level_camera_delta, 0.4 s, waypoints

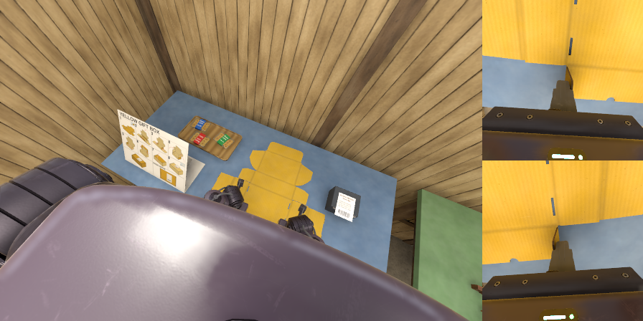R 194 818 84, 0 100 0, 91 0 -41, 0. L -30 817 184, 0 100 0, 91 0 -41, 0. Base. Camera 878, 0 88 48, 100 0 0

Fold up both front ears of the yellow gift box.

R466533514500500500500 L534534485500500500501 B500500500
